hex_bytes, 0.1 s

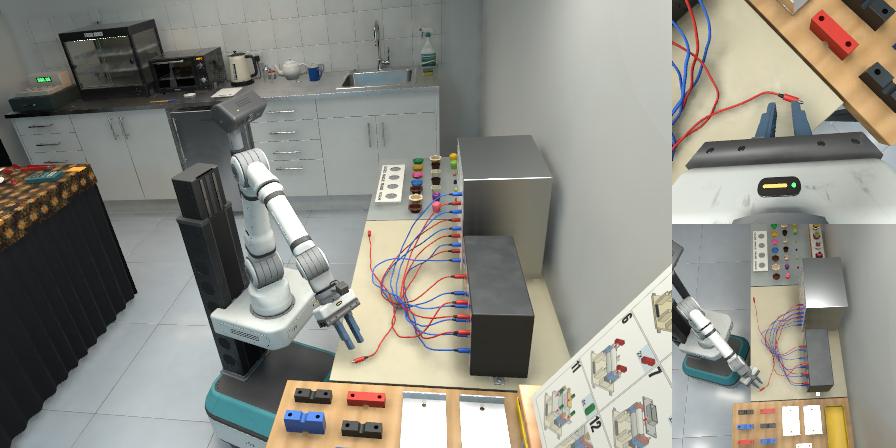R -48 863 924, 39 82 -42, -74 0 -68, 21. Base. Camera 909, -5 49 87, 99 11 0

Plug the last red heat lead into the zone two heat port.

8007F98007758038C5CE6800800800
